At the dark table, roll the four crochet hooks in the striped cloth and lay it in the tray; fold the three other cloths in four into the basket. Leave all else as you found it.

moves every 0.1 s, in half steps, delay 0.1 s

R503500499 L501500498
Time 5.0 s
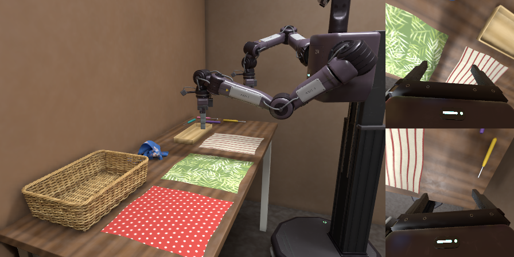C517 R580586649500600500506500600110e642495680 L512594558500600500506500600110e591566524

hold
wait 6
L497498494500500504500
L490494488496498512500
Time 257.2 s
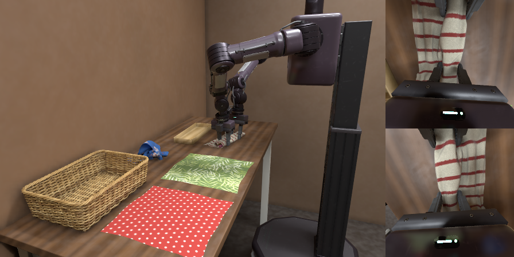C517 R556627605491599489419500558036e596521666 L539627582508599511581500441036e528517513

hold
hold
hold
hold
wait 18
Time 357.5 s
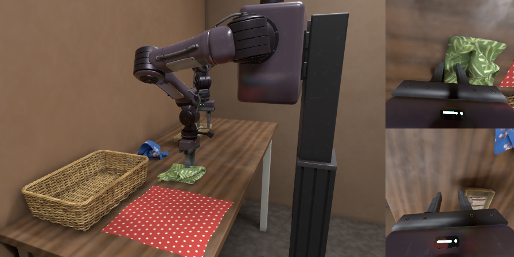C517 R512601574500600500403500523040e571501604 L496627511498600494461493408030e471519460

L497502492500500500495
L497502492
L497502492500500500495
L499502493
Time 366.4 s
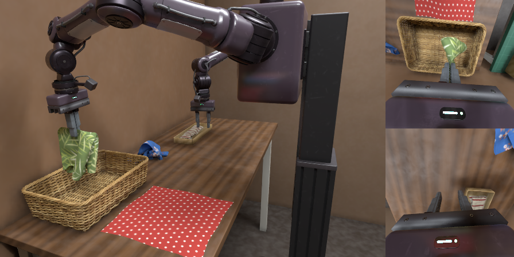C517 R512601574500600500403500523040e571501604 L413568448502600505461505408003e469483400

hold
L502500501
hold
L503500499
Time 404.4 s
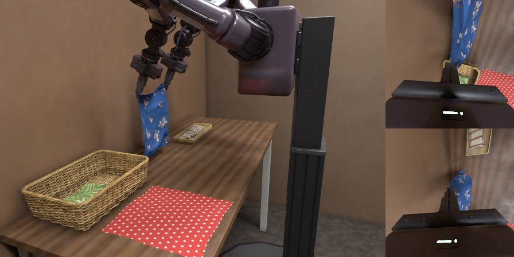C517 R470548571460590517583544465002e549451600 L448548519460590517583543465000e476470435

hold
hold
hold
hold
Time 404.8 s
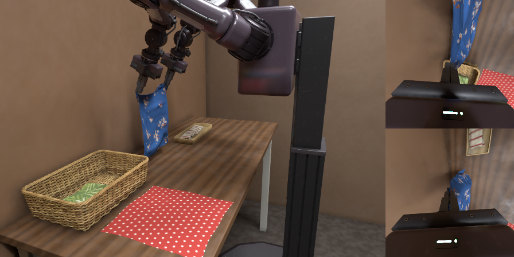C517 R470548571460590517583544465002e549451600 L448548519460590517583543465000e476470435

hold
hold
hold
R505506498 L504508497
R508514497498500499500 L506514497
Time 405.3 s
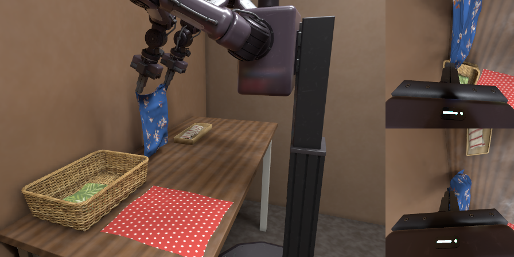C517 R470548571460590517583544465002e549451600 L448548519460590517583543465000e476470435

R513524496 L512522495498500499500
R519530494499500497500 L519530494499500497500
R525536491499500497500 L528538490499500497500
R532540487498500495500e489506499 L532540485497500496500
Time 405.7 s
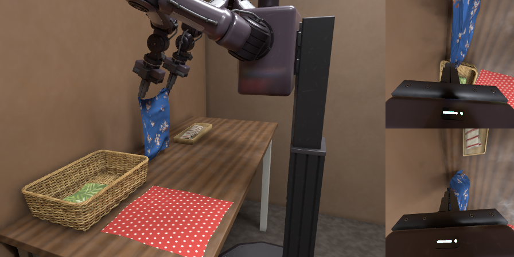C517 R473553570461591516584542465002e548453601 L451553517461591517584542465000e475471435

R539538486498500495500 L535538484498500495500
R541536485498500495500 L540536485498500495500
R541536485498500495500 L541536483498500495500
R541536485497498494500e488522514 L541536483497500494500e497506501
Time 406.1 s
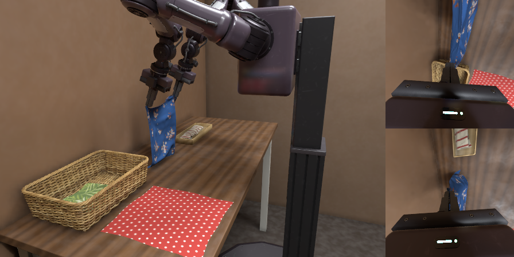C517 R481562566465593515585538464002e546454601 L459561514465592515585539464000e474474435

R542536484497500494500e487532520 L541536483497500494500
R541536485498500495500e486528513 L542534484498500495500
R540536485498500495500e487518504 L542536484498500495500
R541534483497500494500e486514502 L541536481497500494500
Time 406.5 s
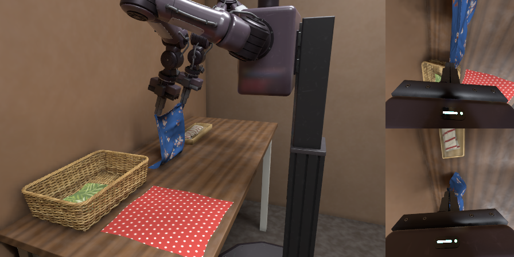C517 R490570563469594513587533463002e544460604 L467569510469594513587534464000e473477435

R542536484497500494500 L541536483497500494500
R542536484497500494500 L542536484497500492500
R542536484497500492500e483528507 L542536484497500492500
R542534484497500492500e484540514 L541534483497500494500
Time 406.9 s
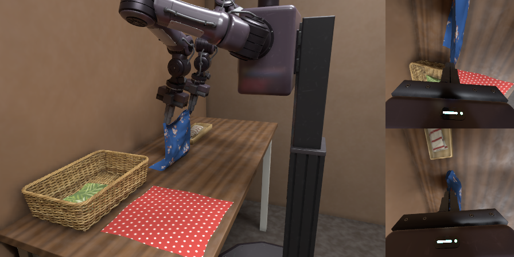C517 R499577560474596511588528462002e540463604 L476577507474596511588528463000e471480436

R542536484497500494500e484536510 L541534483497500494500
R540536485497500494500 L542536484497500492500
R541536483497498492500 L541538483496500491500
R541538483496500491500 L541538483496500491500
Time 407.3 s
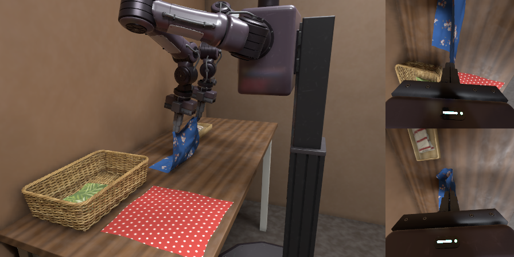C517 R507585556479598508590522462002e537470606 L485585503480598509590522462000e470484438

R540538485496500491500 L540538485497500492500
R540540485497500489500 L540538485496500491500
R538540484496500491500e485542503 L538540484496500491500e493520510
R535540484496500491500e489554512 L537540485497500489500
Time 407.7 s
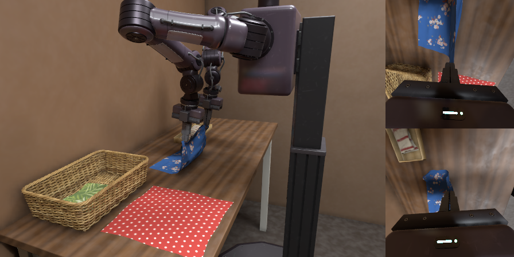C517 R516593552487599506591514462002e532476605 L493593499486599505591515462000e468489441

R533536488496500491500e493546510 L533536488496500491500
R528530490497500494500e491530500 L528530490497500494500
R522520491498500495500e492520498 L521522490498500495500
R515514492 L513514493
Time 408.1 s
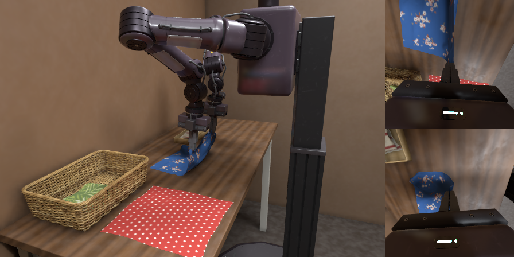C517 R522600550493600503592508461002e530486606 L500600497492600503592508462000e467494443

hold
L504502500
hold
hold
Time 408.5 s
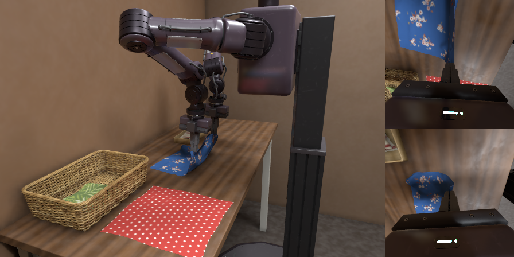C517 R523602549494600503592507461002e529487606 L501601496493600503592507462000e467496443

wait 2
R506500497499500497500 L504500497499502497500
R513498493498502495500 L508498493498502495500
R519496485496504491500 L513496489496504491500
R526496480495504488500 L517494484495506488500
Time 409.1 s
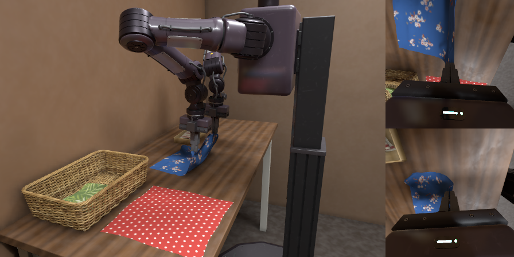C517 R524601549496600502592505460002e529487606 L502601495495600502592505461000e467495442

R533494476494506486500 L519492481494506486500
R536490474492506485500 L523492478492506485500
R535490471490506484500 L524492476490506484500
R536490469491508482500 L525490477491506482500
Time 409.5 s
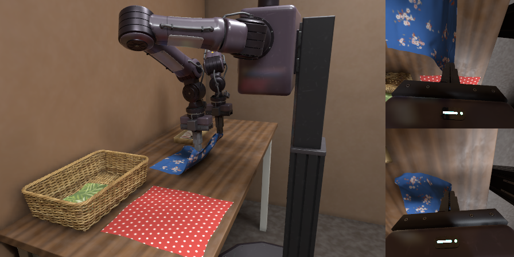C517 R531599543506600497590493457002e529488606 L506599491506600497590494456000e468494439

R536490469491508482500 L525490477491506482500
R536492469491506482500 L525490474491506482500
R536490469489504483500 L525490473490506484500
R534490468489504483500 L527490474490504484500
